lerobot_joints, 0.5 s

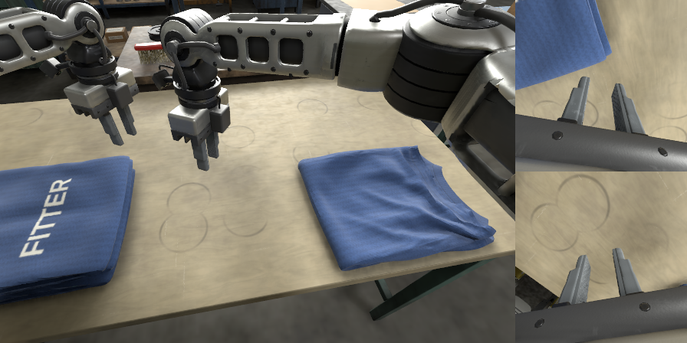R joints 93 -6 -96 64 -79 85 -1, 447 95 922, -8 3 -100, 93 -35 -9, 29. L joints 89 44 -90 76 -89 94 101, 517 284 922, -8 3 -100, 93 -35 -8, 29. Torso joints 386. Base. Head 0 49. Camera 118 0 1256, 66 0 -75, 0 -100 0
{"right_j1.pos": 92.9, "right_j2.pos": -5.8, "right_j3.pos": -96.5, "right_j4.pos": 63.7, "right_j5.pos": -79.4, "right_j6.pos": 85.3, "right_j7.pos": -0.7, "right_grip.pos": 26, "left_j1.pos": 89.0, "left_j2.pos": 43.7, "left_j3.pos": -90.2, "left_j4.pos": 75.7, "left_j5.pos": -89.4, "left_j6.pos": 93.6, "left_j7.pos": 101.5, "left_grip.pos": 26, "t1.pos": 385.9, "forward.pos": 0.0, "left.pos": 0.0, "turn_left.pos": 0.0, "pan.pos": 0.0, "tilt.pos": 48.7}

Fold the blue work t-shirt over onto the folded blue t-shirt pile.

{"right_j1.pos": 93.5, "right_j2.pos": -1.3, "right_j3.pos": -97.1, "right_j4.pos": 68.5, "right_j5.pos": -80.0, "right_j6.pos": 84.5, "right_j7.pos": 4.2, "right_grip.pos": 29, "left_j1.pos": 88.6, "left_j2.pos": 49.5, "left_j3.pos": -89.8, "left_j4.pos": 89.6, "left_j5.pos": -89.8, "left_j6.pos": 92.8, "left_j7.pos": 104.8, "left_grip.pos": 29, "t1.pos": 385.9, "forward.pos": 0.0, "left.pos": 0.0, "turn_left.pos": 0.0, "pan.pos": 0.0, "tilt.pos": 48.7}
